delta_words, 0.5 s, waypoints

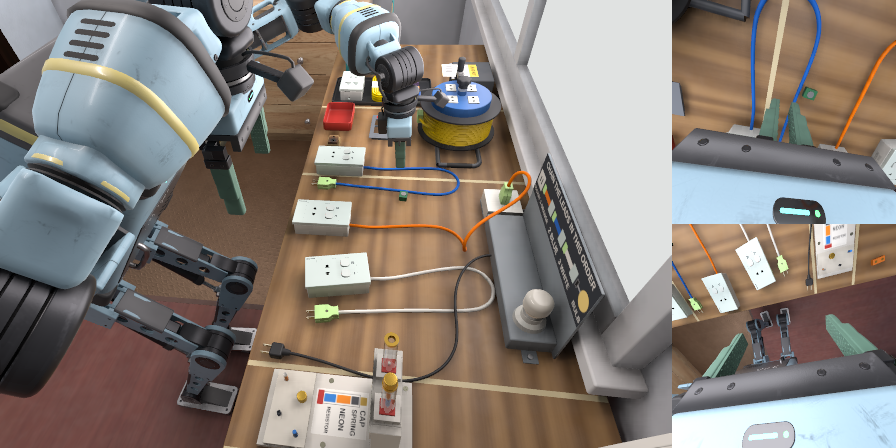R -127 320 402, 0 100 0, -13 0 -99, 110. L 117 559 729, 8 100 -1, -13 0 -99, 14. Base. Camera 634, -4 72 69, 100 5 0

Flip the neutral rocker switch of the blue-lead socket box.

R right 0 L left 97 up 1 away 61 tipaway 3 tipleft 21 B500500500
